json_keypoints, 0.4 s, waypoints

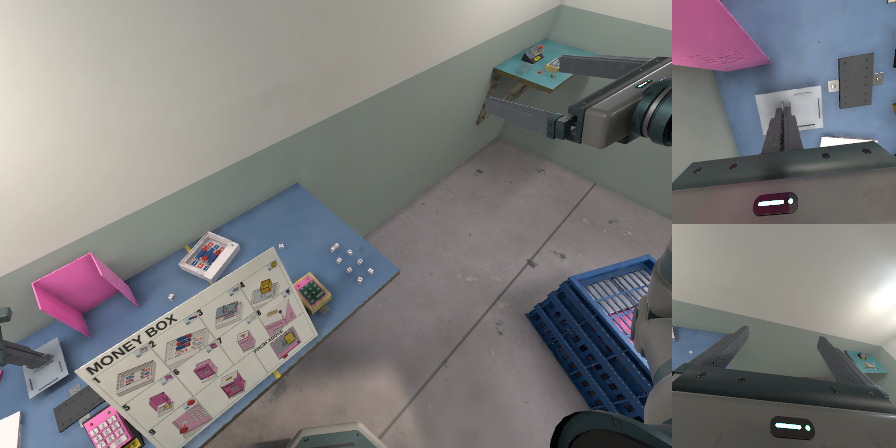R 567 -359 622, 93 23 -29, 31 -91 28, 128. L 424 709 49, 5 -7 -100, -82 -58 0, 3. Base. Camera 130 -7 855, 63 -7 -77, -10 -99 0
{"right": {"points": [455.7, -387.0, 656.9, 543.9, -292.3, 601.1, 590.2, -426.6, 642.7]}, "left": {"points": [417.8, 717.6, 168.8, 415.0, 702.8, 49.2, 433.6, 715.9, 49.3]}, "base": [0.0, 0.0, 0.000]}

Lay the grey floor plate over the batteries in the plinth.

{"right": {"points": [456.1, -386.7, 656.9, 544.3, -292.0, 601.0, 590.6, -426.3, 642.4]}, "left": {"points": [408.5, 697.1, 243.6, 411.7, 683.2, 124.1, 422.8, 700.0, 124.1]}}
